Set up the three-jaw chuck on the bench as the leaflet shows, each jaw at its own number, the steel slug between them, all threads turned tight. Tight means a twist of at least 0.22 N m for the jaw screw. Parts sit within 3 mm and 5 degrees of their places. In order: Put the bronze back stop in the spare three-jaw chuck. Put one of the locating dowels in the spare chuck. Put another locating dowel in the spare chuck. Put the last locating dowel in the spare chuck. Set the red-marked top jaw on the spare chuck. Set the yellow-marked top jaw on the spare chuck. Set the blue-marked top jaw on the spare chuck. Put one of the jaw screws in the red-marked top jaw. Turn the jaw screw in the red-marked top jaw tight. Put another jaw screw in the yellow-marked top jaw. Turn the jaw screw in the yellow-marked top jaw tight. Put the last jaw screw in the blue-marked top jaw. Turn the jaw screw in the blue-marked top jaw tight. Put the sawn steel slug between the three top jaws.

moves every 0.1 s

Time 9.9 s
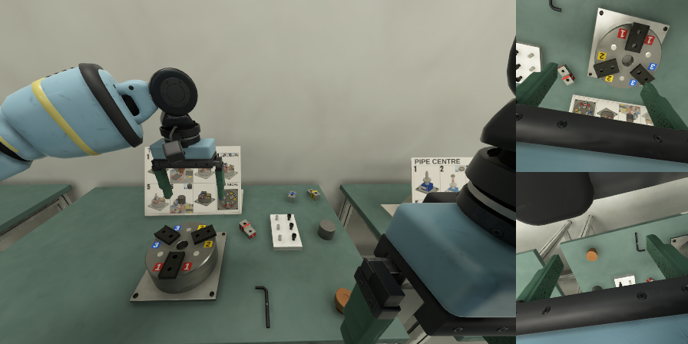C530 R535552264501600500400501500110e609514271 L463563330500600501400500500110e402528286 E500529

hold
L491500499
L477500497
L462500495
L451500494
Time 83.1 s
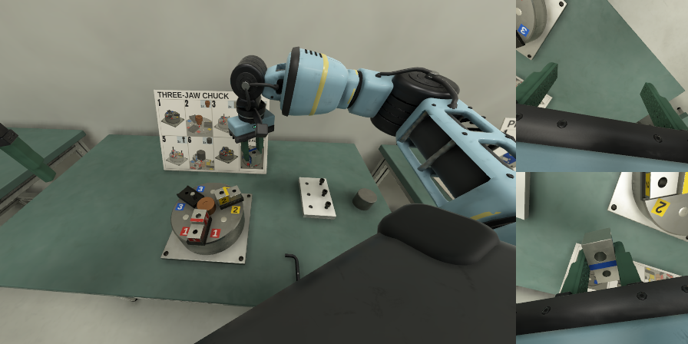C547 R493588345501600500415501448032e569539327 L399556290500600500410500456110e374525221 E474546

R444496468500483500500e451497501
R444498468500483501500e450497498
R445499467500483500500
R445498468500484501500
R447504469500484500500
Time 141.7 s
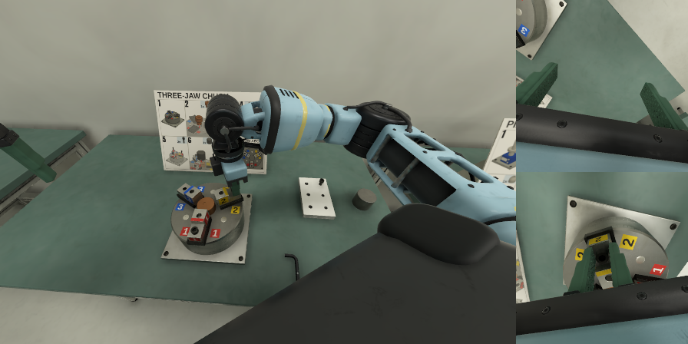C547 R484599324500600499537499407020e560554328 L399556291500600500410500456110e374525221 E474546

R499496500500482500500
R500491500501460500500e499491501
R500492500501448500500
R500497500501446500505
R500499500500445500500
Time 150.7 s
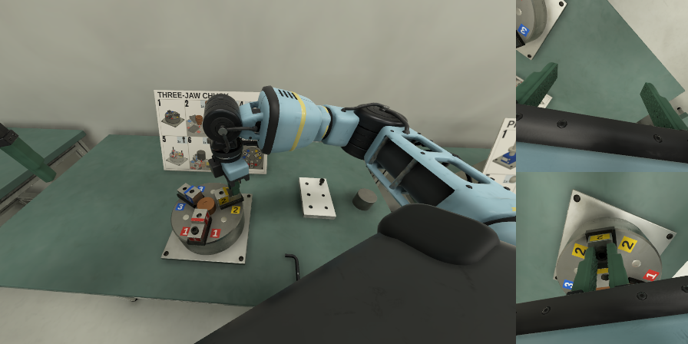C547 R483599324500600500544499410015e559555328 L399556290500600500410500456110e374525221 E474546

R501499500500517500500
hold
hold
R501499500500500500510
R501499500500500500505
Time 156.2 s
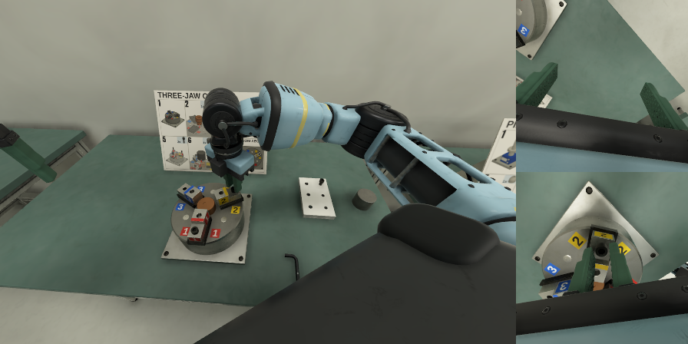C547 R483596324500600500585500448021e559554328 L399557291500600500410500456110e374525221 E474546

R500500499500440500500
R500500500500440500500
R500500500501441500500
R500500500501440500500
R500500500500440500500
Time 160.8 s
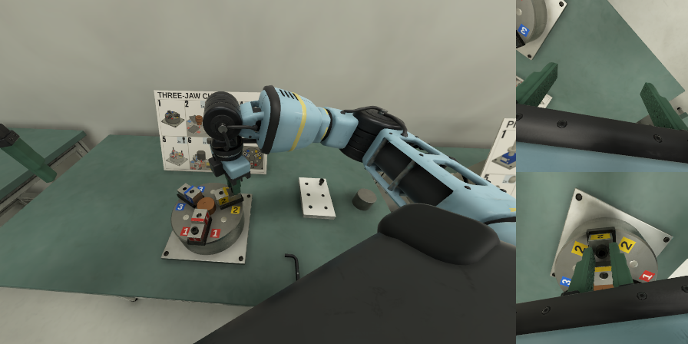C547 R483597324500600500564499423020e558556328 L399557291500600500410500456110e374525221 E474546

R500496500500441500505e503482502
R500499500500440500500e502491501
R500500500500440500500
R500500500500440500500
R500500500500440500500
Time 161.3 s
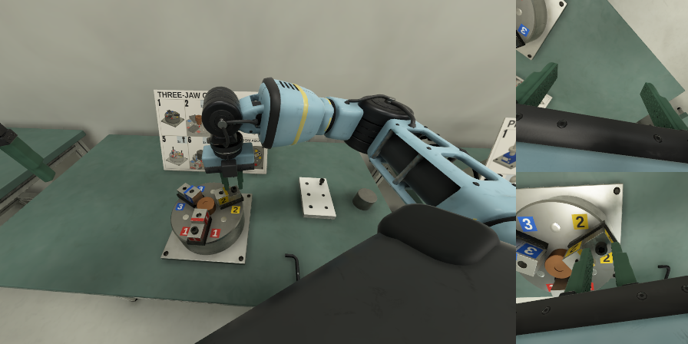C547 R483595323500600499597500523025e559550328 L399556290500600500410500456110e374525221 E474546

R500500500500441500500
R500500500501441500500
R500501500500440500500
R500501500500440500500
R500502500500440500500
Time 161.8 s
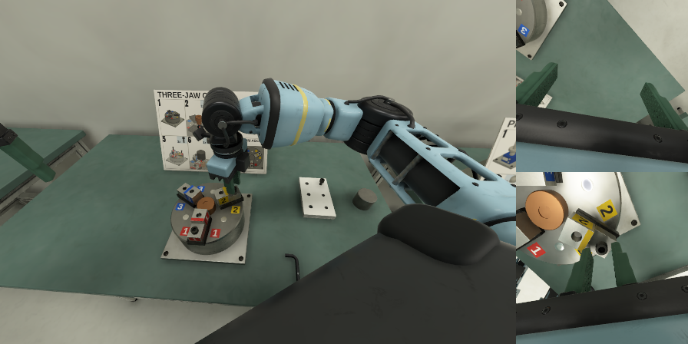C547 R483595323500600499523500597025e559551328 L399556290500600500410500456110e374525221 E474546

R500505500500440500500e501498500
R500507500500440500500
R500506500500442500500
R501505500500461500500
R500502500500484500475
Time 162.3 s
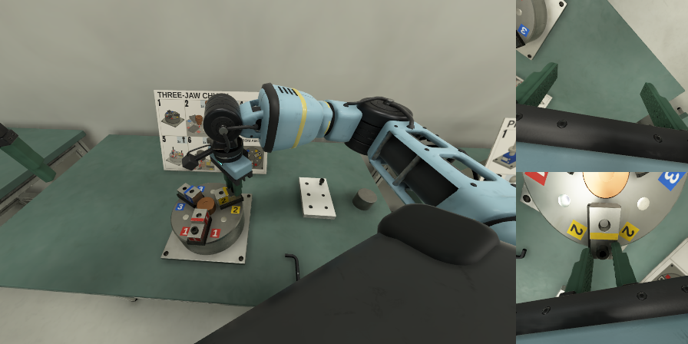C547 R483598323500600499431501573025e559551328 L399556290500600500410500456110e374525221 E474546

hold
hold
R501500500500500500500
R501500500500502500500
R501500500500520500500
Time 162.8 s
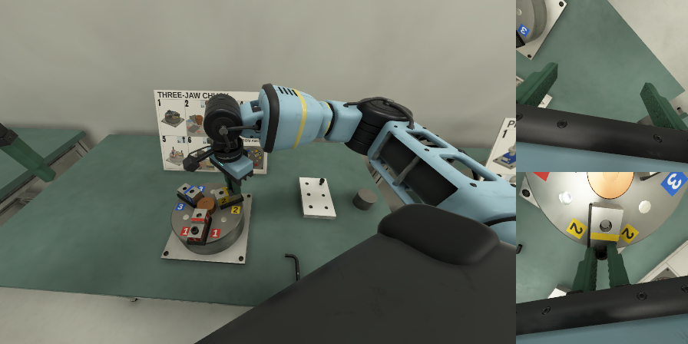C547 R483598324500600499430500571015e559551328 L399556290500600500410500456110e374525221 E474546

R501500500500543500500
R501500500500557500500
R501500500500560500500
R501500500500560500500e500499500
R501500500500561500500
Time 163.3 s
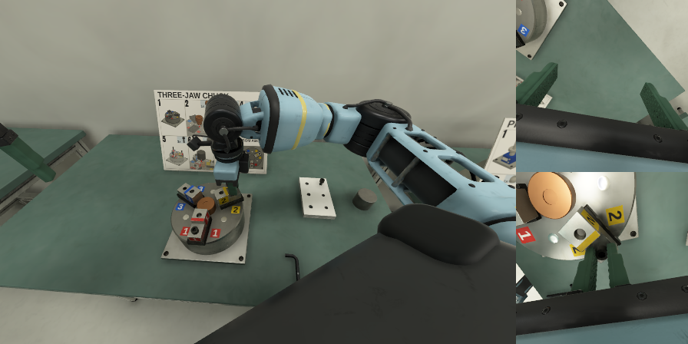C547 R483599324500600500517500599015e559552328 L399556290500600500410500456110e374525221 E474546

R501500500500561500500
R501500500500561500500
R501500500500561500500
R501500500500561500500e501499500
R501500500500560500500
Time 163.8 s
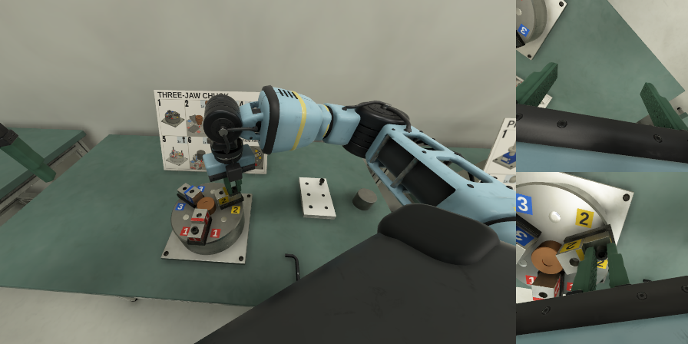C547 R483599323500600500596500528015e559553328 L399556290500600500410500456110e374525221 E474546

R501500500500560500500
R501500500499561501500
R501500500500561501500
R501500500500561500500e501500500
R501500500500559500500
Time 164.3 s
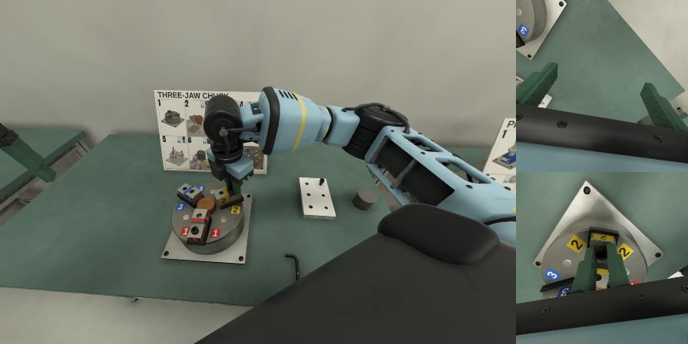C547 R483599324500600500568500426015e559554328 L399556290500600500410500456110e374525221 E474546

R501500500500541500500
R501500500500517500500
hold
hold
R501499500500501500510
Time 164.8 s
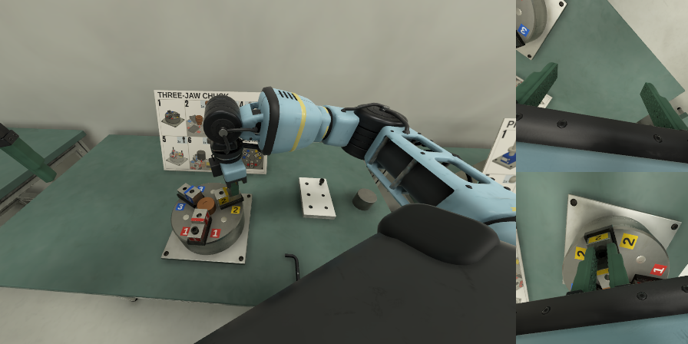C547 R483599324500600500537500407015e559555328 L399556290500600500410500456110e374525221 E474546

R501499500500501500505
R501500500
hold
R500498500500491500500
R500492500500471500500
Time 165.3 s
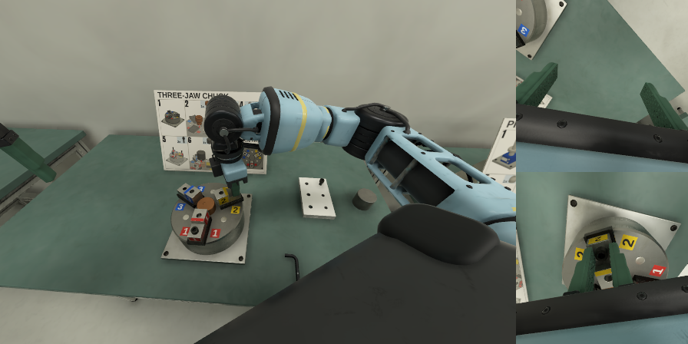C547 R483599324500600500538500408020e559554328 L399556290500600500410500456110e374525221 E474546

R500489500500454500500
R500493500500447500500
R500498500500445499505
R500500500500445499500
R500500500500445500500
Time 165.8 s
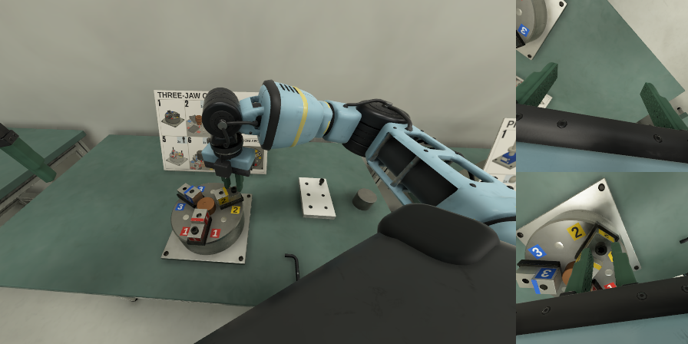C547 R483596324500600499598499480025e559553328 L399556290500600500410500456110e374525221 E474546

R500500500500445500500
R500500500500445500500
R500500500500446500500e501497500
R500500500500446500500
R500500500501445500500
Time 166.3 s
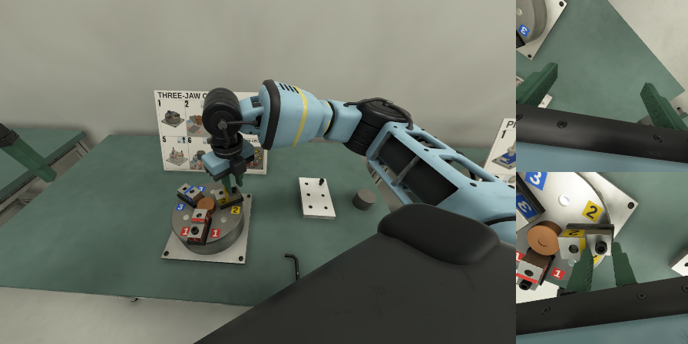C547 R483596324500600499576500565025e559552328 L399557291500600500410500456110e374525221 E474546

R500500500500445500500
R500500500500446500500
R499501501500446500500
R500504500500445500500
R500507500500445500500
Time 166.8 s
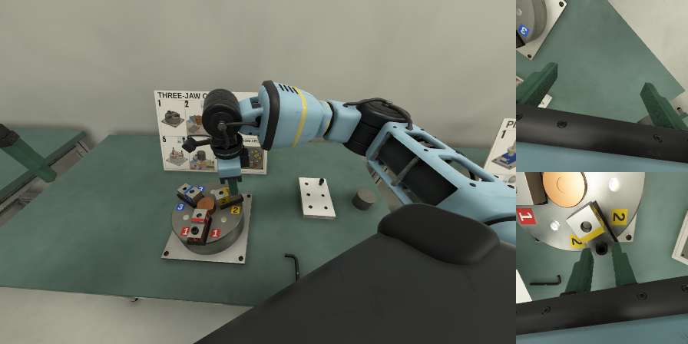C547 R483597324500600500475500597025e559552328 L399557291500600500410500456110e374525221 E474546

R500508500500446500500
R500506500500454500500
R500503500500474500500
R500501500500492500475
hold
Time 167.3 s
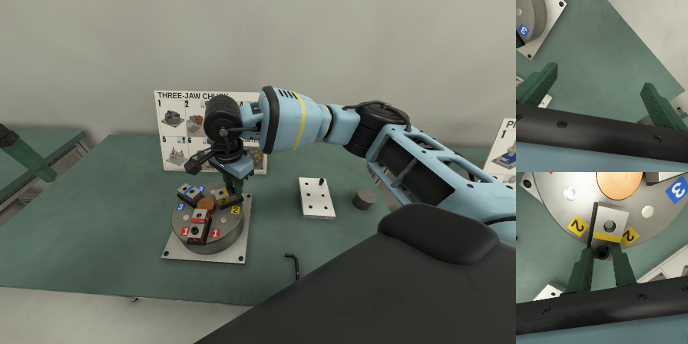C547 R483599324500600500422500563020e559553328 L399557291500600500410500456110e374525221 E474546

hold
hold
R501500500500510500500e501496501
R501500500500532500500
R501500499499551500500
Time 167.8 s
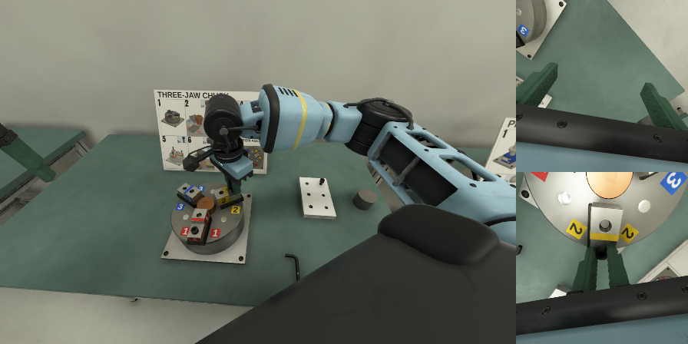C547 R483598324500600500437500577015e560552328 L399556290500600500410500456110e374525221 E474546

R501500500499559500500
R500500500500560500500
R500500500500561500500
R501500500500561500500e501499500
R501500500500560500500
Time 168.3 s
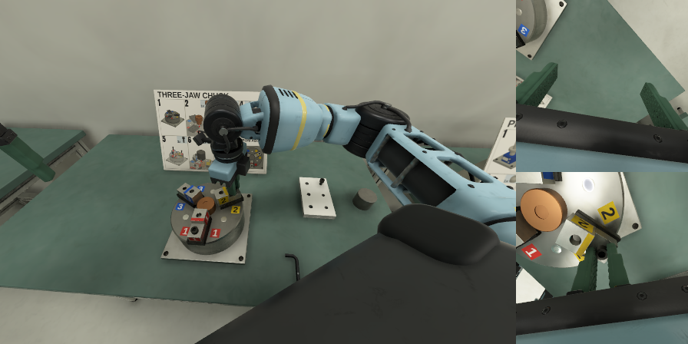C547 R483599323500600500541500591015e559553328 L399556290500600500410500456110e374525221 E474546

R501500500500560500500
R501500500500560500500
R500500500500560501500
R500500501500561500500
R500500501500561500500
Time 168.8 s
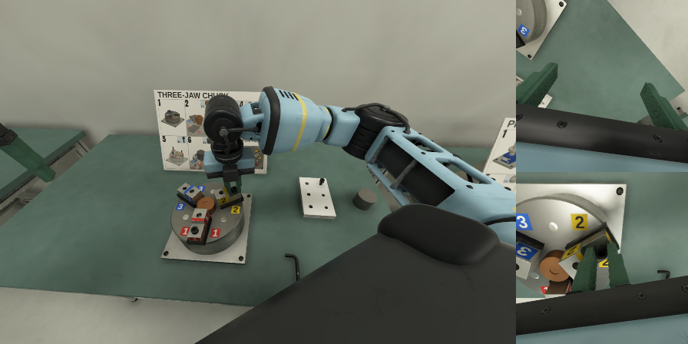C547 R483599323500600500599500516015e559555328 L399556290500600500410500456110e374525221 E474546

R501500502500561500500e501499500
R501500501500561500500
R501500500499561500500
R501500499499551500500
R501500500500529500500
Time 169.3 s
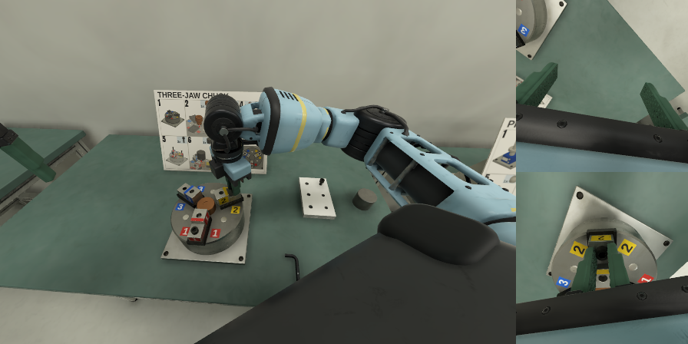C547 R483599324500600500553500416016e559556327 L399556290500600500410500456110e374525221 E474546

hold
hold
R500500499500500500510
R500500499500500500505
hold
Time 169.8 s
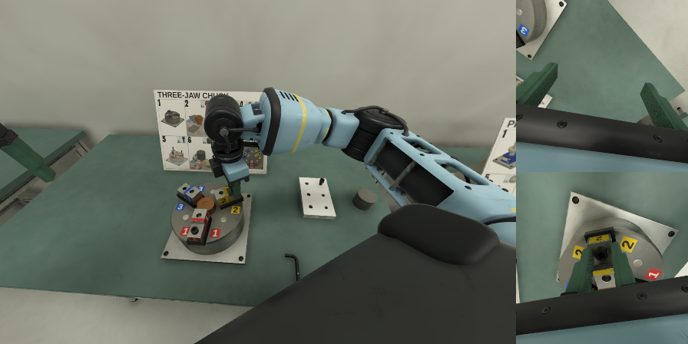C547 R483599323500600500546500411024e559556328 L399556290500600500410500456110e374525221 E474546

hold
hold
hold
R500491500
R502482501500498500500
R513481505500486500500
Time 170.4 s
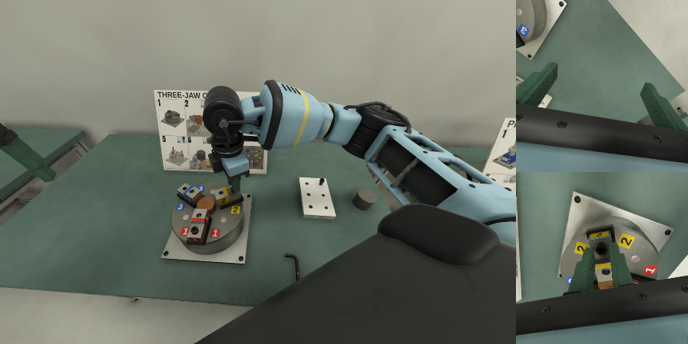C547 R484594324500600500549500413020e559554328 L399556290500600500410500456110e374525221 E474546

R527487510500471499500
R540493515500460499500
R546498517500455500500
R548501517500454500500
R547501517500454499510
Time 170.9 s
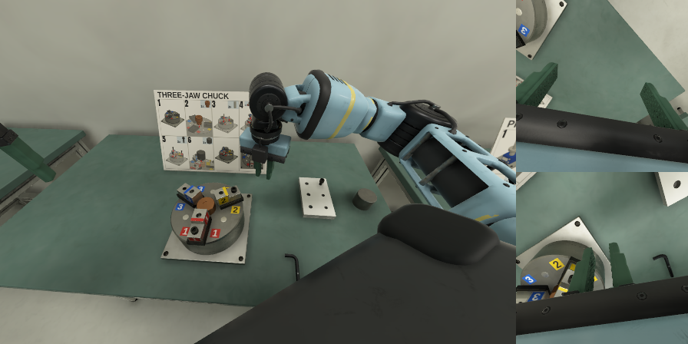C547 R507592332500600500596500472020e579553326 L399556290500600500410500456110e374525221 E474546

R547502517500453499500
R547503517500453499500e543496485
R547504517500454500500
R545505516500455500500
R544508516500456499500
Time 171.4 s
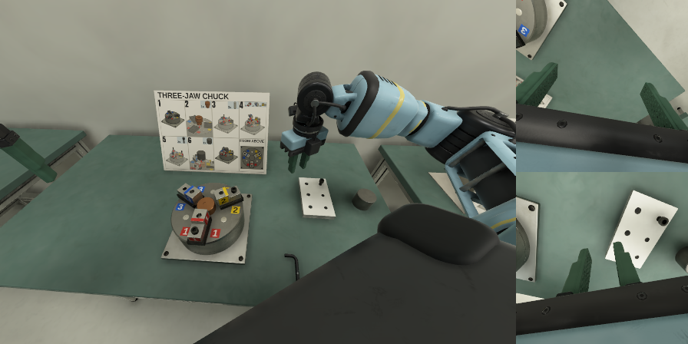C547 R531594341500600500585500553030e601552318 L399557291500600500410500456110e374525221 E474546

R544510516500456499500
R544513515500456500500
R541518514500456500500
R538522514501456500500
R531528512501458499500
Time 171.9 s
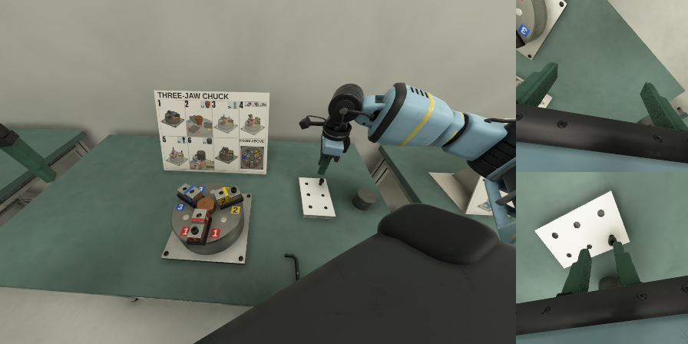C547 R553603349500600500520500598030e616553307 L399557291500600500410500456110e374525221 E474546

R521532507500461499500
R511526503500472500500
R504512501500487500500
hold
hold
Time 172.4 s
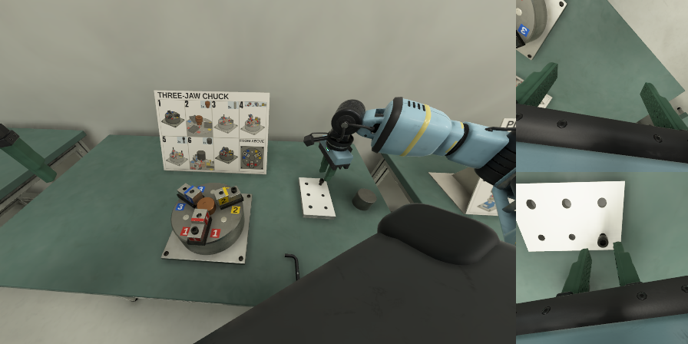C547 R557612350500600500487500599030e619555305 L399557291500600500410500456110e374525221 E474546

hold
hold
R500510501
R499519502
R499520501
R500515500e499500501
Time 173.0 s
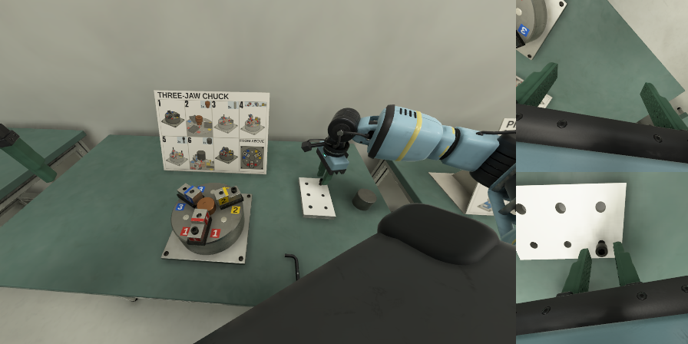C547 R557619350500600500487500599030e618557305 L399557291500600500410500456110e374525221 E474546

R501508500
R500502500
hold
hold
R500500500500500500470
hold
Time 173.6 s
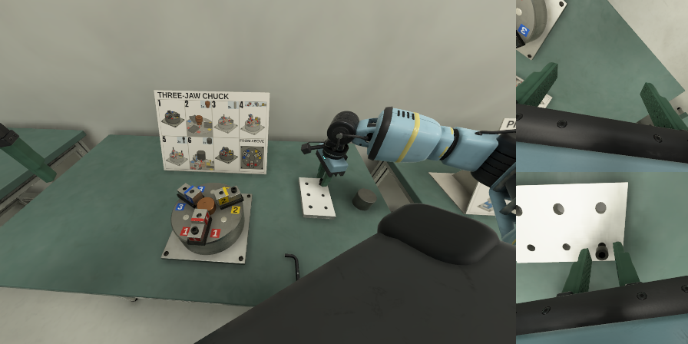C547 R557620350500600500487500599023e618556305 L399556291500600500410500456110e374525221 E474546

hold
hold
hold
hold
R500486500
R500471500500498500500
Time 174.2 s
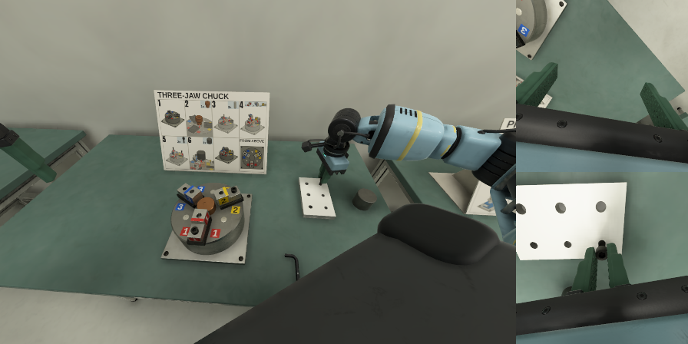C547 R557618350500600500487500599015e618556305 L399556290500600500410500456110e374525221 E474546

R497459500500487500500
R490454498500475500500
R475454495500467500500
R460458492500463500500
R448467489500461499500e466493527
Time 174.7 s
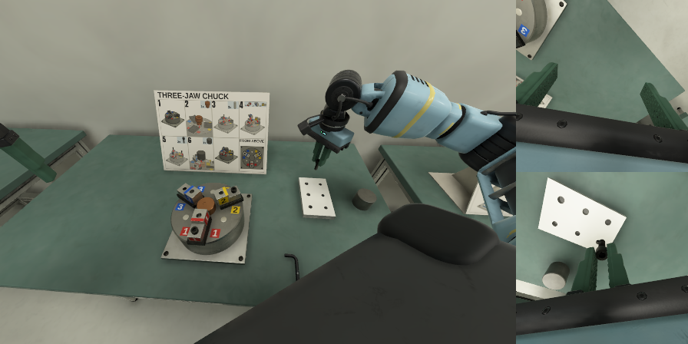C547 R544593348500600501438499578015e613551310 L399556290500600500410500456110e374525221 E474546

R443475488500461499500
R441482487500461500500
R439486486499461500500
R438490486500461500500
R438491486500461500500e447493517
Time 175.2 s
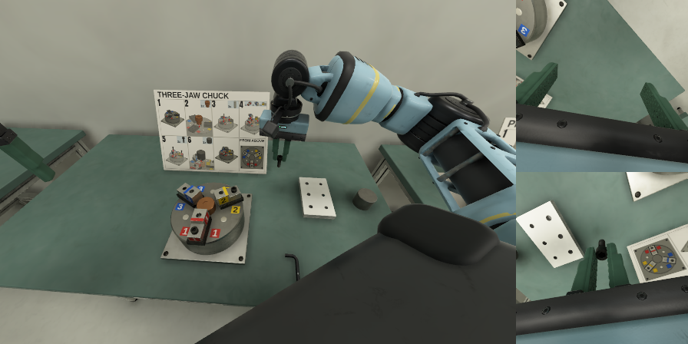C547 R512584340500600500401500516015e588549324 L399556290500600500410500456110e374525221 E474546

R438494486500461500500e445485513
R438495486501460500500e444485509
R438497486501460500500e442493505
R438497487500461501500e442495500
R438499487500461500500
